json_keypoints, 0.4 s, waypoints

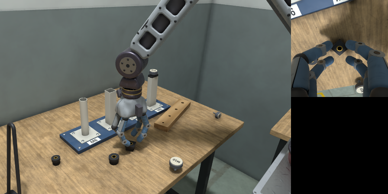R 771 253 808, -1 -1 -100, -24 -97 1, 24, tips 18 -21 147, 18 20 147, -18 21 147, -18 -20 147. Base. Camera 318 695 1261, 60 -67 -44, -72 -69 6
{"arm": {"points": [772.2, 253.6, 928.0, 776.7, 274.4, 807.8, 766.1, 231.3, 808.2], "thumb": [18.1, -20.6, 146.6], "index": [18.4, 19.9, 146.7], "middle": [-18.4, 20.6, 146.5], "ring": [-18.4, -20.4, 146.8]}, "base": [0.0, 0.0, 0.000]}

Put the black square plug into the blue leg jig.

{"arm": {"points": [772.6, 253.8, 913.6, 777.6, 274.5, 793.4, 765.8, 231.3, 793.8], "thumb": [18.2, -20.4, 146.9], "index": [18.4, 20.3, 146.8], "middle": [-18.4, 20.0, 146.8], "ring": [-18.4, -20.7, 146.9]}}
